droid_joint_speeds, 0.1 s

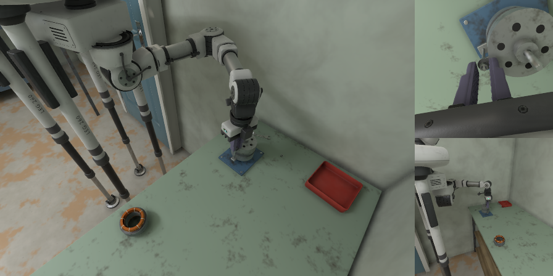R joints -65 93 87 121 87 91 155, 656 30 109, 1 0 -100, 52 86 1, 16. Torso joints 625. Base. Camera 751 -406 624, -29 61 -74, 90 44 1

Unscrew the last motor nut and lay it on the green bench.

[0.00, 0.00, 0.00, 0.00, 0.00, 0.00, -0.09, 0.93, 0.000, 0.000, 0.000, 0.00]
